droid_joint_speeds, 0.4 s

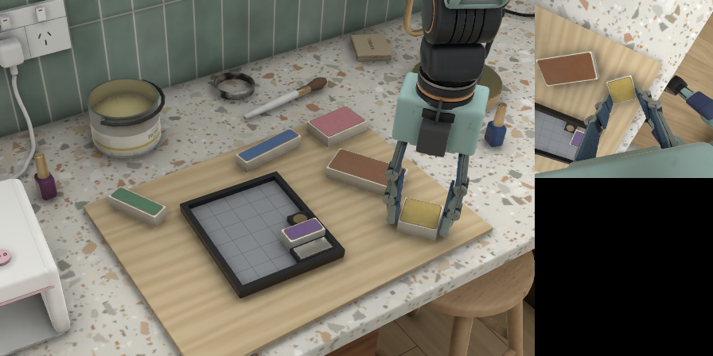R joints -15 34 -15 119 17 30 23, 451 14 42, 0 0 -100, -57 -82 0, 54. Torso joints 355. Camera -165 407 682, 73 -22 -64, -28 -96 2

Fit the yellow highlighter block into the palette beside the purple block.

[-0.01, -0.02, -0.01, 0.00, -0.01, 0.02, 0.01, 0.67, 0.000]
